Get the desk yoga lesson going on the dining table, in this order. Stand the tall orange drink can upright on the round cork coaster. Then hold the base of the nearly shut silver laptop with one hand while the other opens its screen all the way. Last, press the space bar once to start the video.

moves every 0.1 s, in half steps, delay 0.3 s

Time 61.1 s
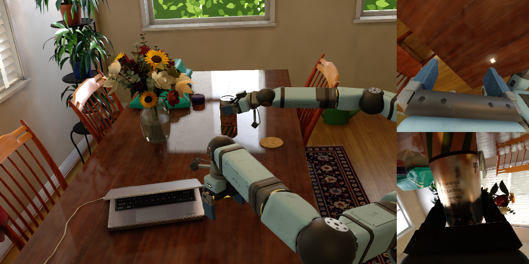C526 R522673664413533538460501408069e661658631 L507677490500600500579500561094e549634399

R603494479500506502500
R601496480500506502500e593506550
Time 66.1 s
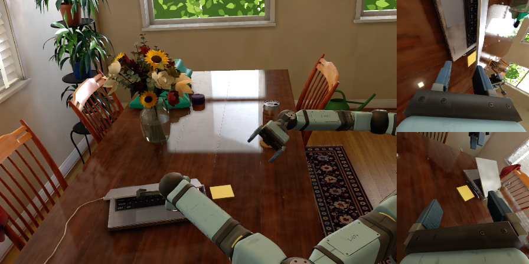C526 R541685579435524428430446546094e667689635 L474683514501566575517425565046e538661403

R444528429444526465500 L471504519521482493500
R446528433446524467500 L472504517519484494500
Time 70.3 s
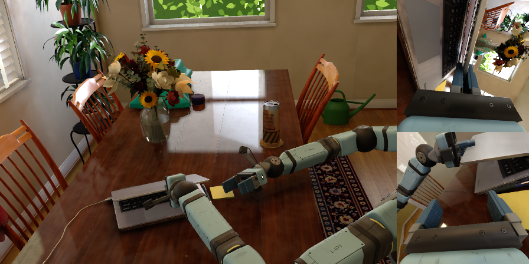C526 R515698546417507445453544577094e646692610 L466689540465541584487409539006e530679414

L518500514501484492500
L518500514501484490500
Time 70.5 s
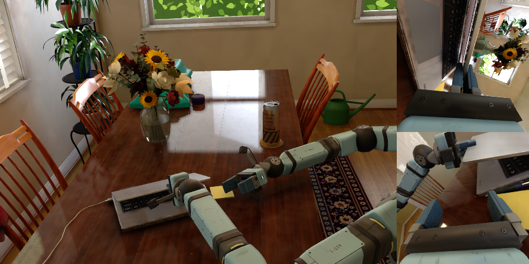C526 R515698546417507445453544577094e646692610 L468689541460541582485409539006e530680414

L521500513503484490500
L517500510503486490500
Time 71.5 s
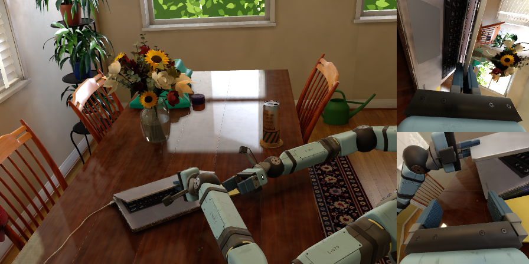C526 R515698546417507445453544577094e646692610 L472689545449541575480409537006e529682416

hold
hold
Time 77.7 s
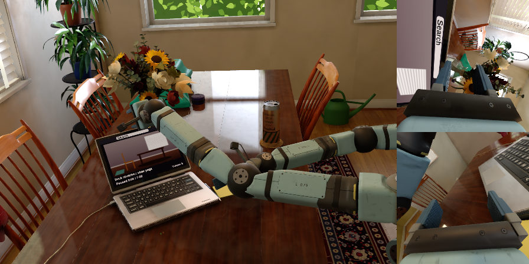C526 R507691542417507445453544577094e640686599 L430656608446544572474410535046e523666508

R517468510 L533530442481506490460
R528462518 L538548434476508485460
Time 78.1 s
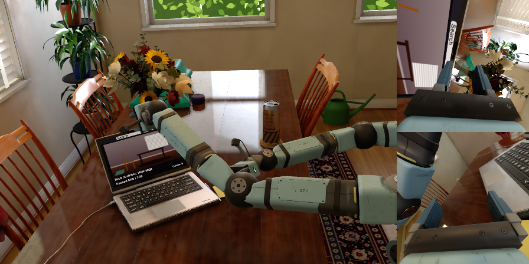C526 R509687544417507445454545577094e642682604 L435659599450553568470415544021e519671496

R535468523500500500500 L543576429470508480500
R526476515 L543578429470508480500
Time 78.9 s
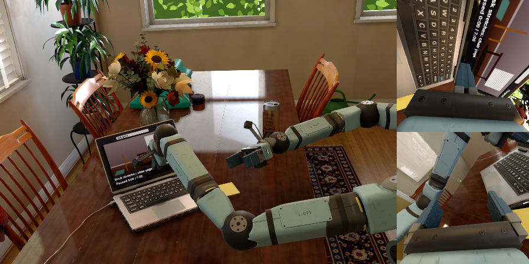C526 R520676550416507446454544577094e649670618 L454691567476588540458453577000e517682469

R500500500 L515548474493502493500
L510534485
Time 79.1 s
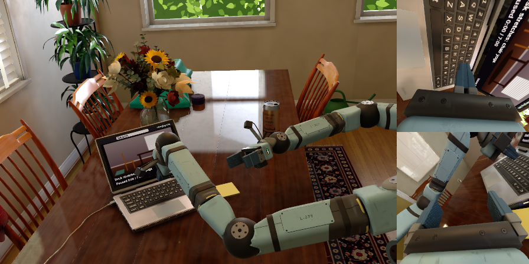C526 R520676550416507446454545577094e649670618 L458699561481592533457462582000e517684464

L505520493
hold
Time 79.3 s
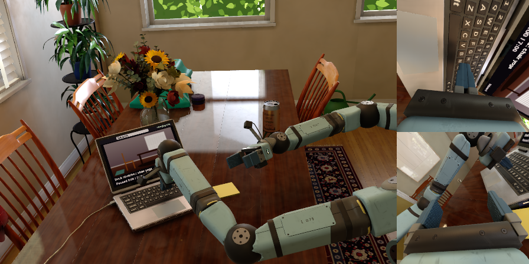C526 R520676550416507446454544577094e649670618 L460704558484594531456465583000e518686461

L500502500
hold
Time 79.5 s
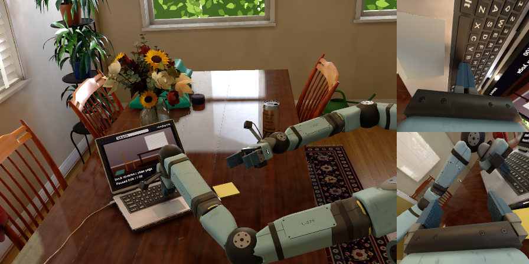C526 R520676550416507446454545577094e649670618 L461707557484594530456466583000e518686459

hold
hold
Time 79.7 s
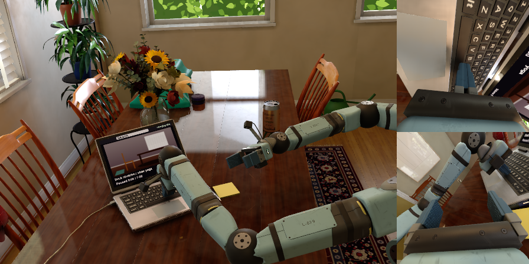C526 R520676550416507446454545577094e649670618 L461707557484594530456466583000e518686459

R500508500e500510500 L500508500e498504498
R500520500e500522500 L500520500e498516498
R500522500 L500522500e500522500
R500512500 L500512500
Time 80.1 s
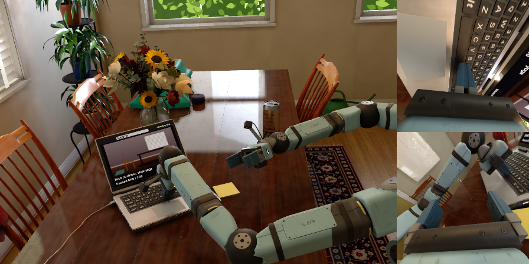C526 R520676550416507446454544577094e649671618 L461707557484594531456466583000e518687459

hold
hold
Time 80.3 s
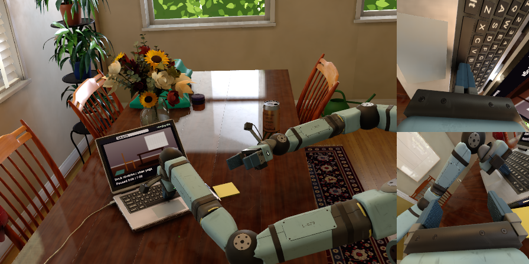C526 R520679550416507446454545577094e649674618 L461709557484594531456466583000e518689459

hold
hold
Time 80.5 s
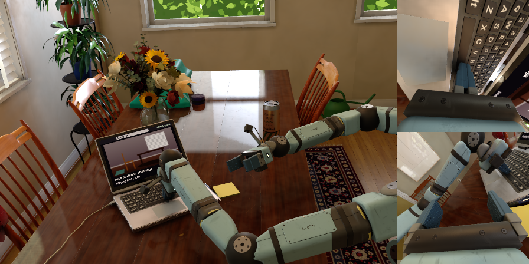C526 R520680550416507446454544577094e649674618 L461709557484594531457465583000e518689459

L500476500
L500444500498500500540
R500498500 L503430494500500500540
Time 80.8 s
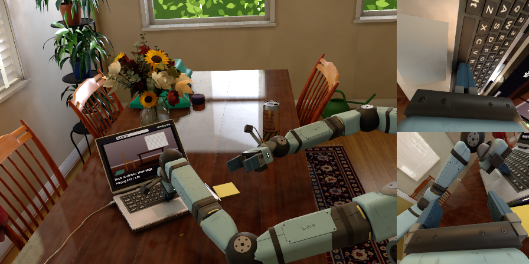C526 R520680550416507446454544577094e649675618 L461709557484594531457465583000e518689459

L508436487500500500540
L514442471500500500540
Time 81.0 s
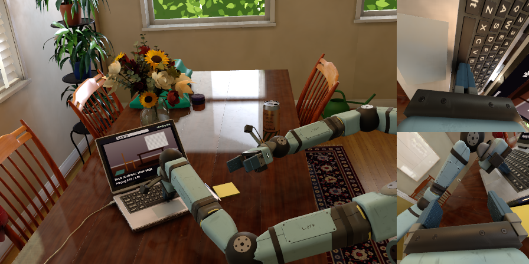C526 R520680550416507446454545577094e649675618 L461706557484594530456466583000e517687460

L521440458500500500540
L527440449500500500540
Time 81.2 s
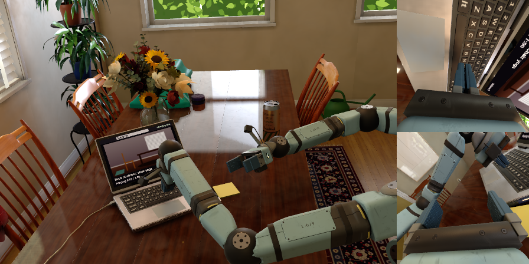C526 R520680550416507446454544577094e649674618 L461698556484594530457466583023e517685460

L527446447500500500520
L524454451
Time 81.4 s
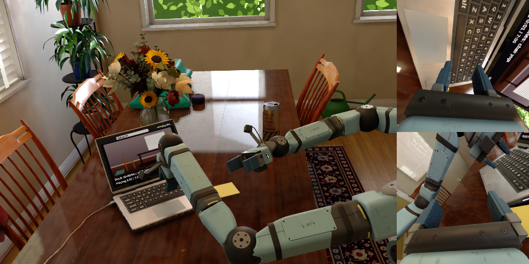C526 R520680550416507446454545577094e649674618 L463691552484594530456466583063e517683456

L521462460
L511478477
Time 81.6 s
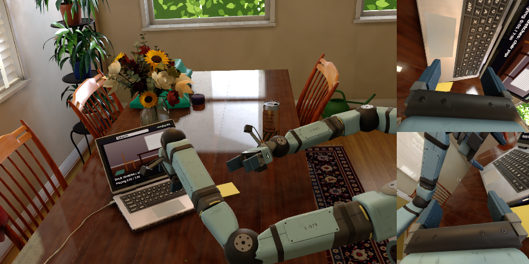C526 R520680550416507446454545577094e649675618 L466685546484594530456466583094e517681450

hold
L500502500
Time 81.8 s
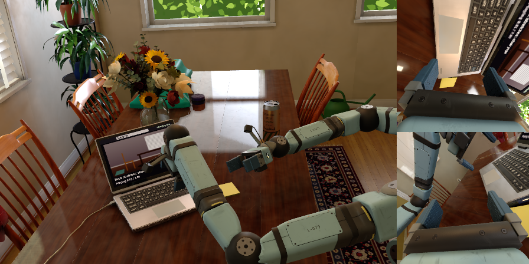C526 R520680550416507446454544577094e649675618 L469680541484594531457465583094e518679446

hold
hold
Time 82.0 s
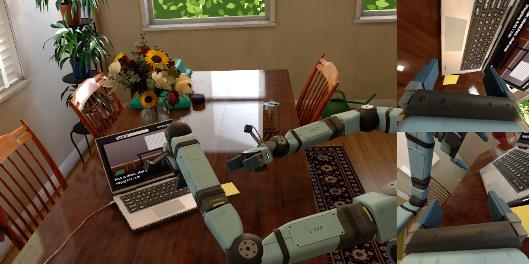C526 R520680550416507446454544577094e649674618 L470678539484594530457466583094e518679445

hold
hold
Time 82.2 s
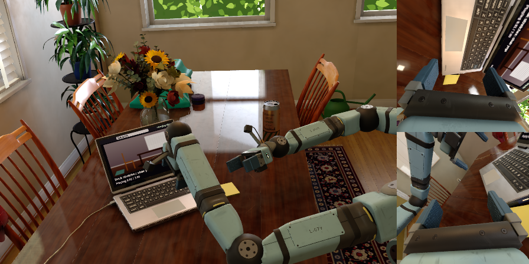C526 R520680550416507446454545577094e649674618 L470678539484594530457466583094e518679445

hold
hold
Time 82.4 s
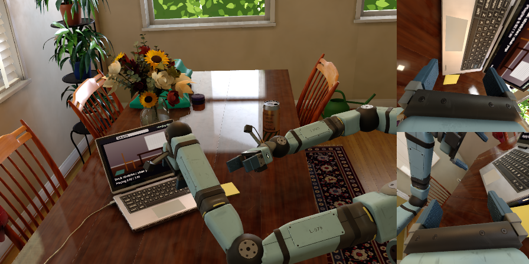C526 R520680550416507446454545577094e649674618 L470678539484594530457466583094e518679445

hold
hold
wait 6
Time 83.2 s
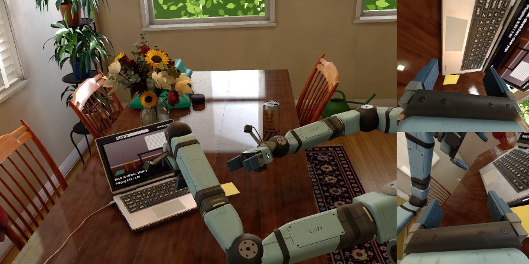C526 R520680550416507446454545577094e649674618 L470678539484594530457466583094e518679445

hold
hold
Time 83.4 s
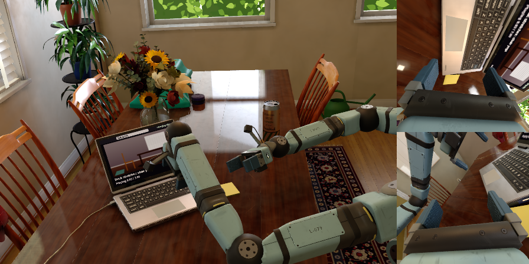C526 R520680550416507446454545577094e649674618 L470678539484594530457466583094e518679445

done
